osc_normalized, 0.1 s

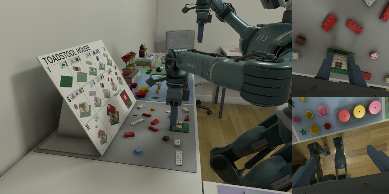R 329 -208 258, 0 0 -100, 0 -100 0, 110. L 405 252 30, 0 0 -100, -2 -100 0, 31. Base. Camera 367 942 363, 18 -92 -35, -98 -20 1

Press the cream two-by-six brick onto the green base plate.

[0.000, 0.000, 0.000, 0.000, 0.000, 0.000, -1.00, 0.013, 0.080, 0.011, -0.002, 0.002, -0.081, 0.52, 0.000, 0.000, 0.000]
